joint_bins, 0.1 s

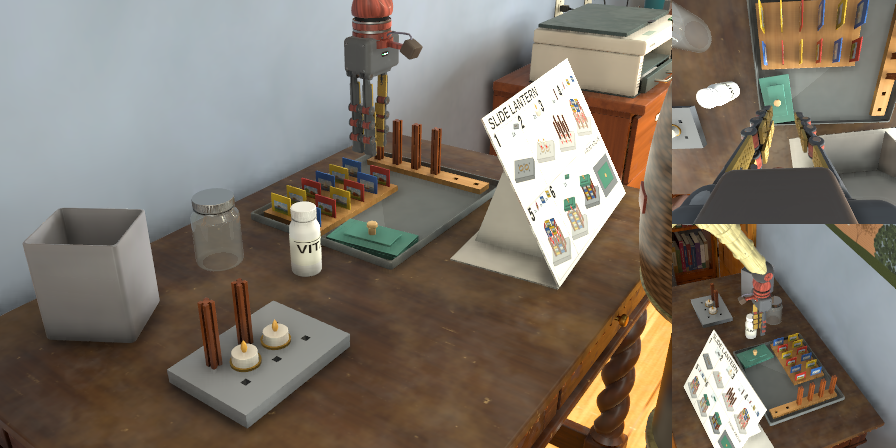R joints 10 32 35 78 1 35 11, 637 -104 196, 0 1 -100, -37 -93 -1, 35. Torso joints 399. Base. Camera 350 1041 629, 27 -85 -45, -96 -28 -3

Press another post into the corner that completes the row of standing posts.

136 128 128 128 128 128 120 68 128 128 128 128
